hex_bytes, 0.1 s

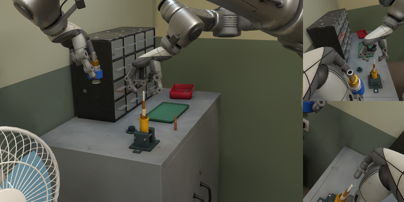R -30 299 1037, -11 98 -18, -92 -4 38, 24, tips 15 23 122, 17 79 123, 7 47 80, -11 44 71. L -149 200 906, 39 92 -1, -4 0 -100, 19, tips 15 -26 134, 16 -74 135, 7 -49 68, -11 -47 60. Base. Camera 1364, -1 30 95, 100 2 0

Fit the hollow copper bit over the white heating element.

7817CD796800800800C5D800800800800800800800800800800800800800800800800800800F5C800800800800800800800800800800800800800800800
